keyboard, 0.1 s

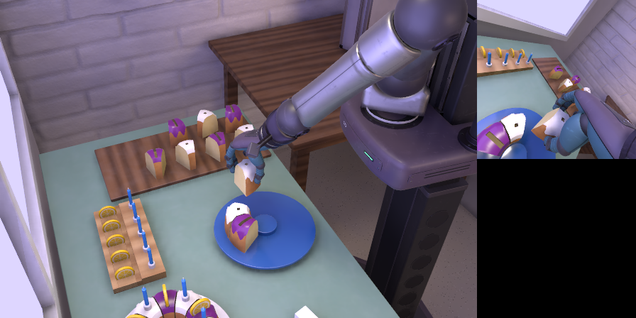R 15 799 880, 0 100 0, -77 0 64, 52, tips 15 13 124, 24 80 125, 6 80 125, -10 42 59, -22 41 54. Base. Camera 945, 0 65 76, 100 0 0

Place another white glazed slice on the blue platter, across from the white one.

> d18 s15 q1 x15
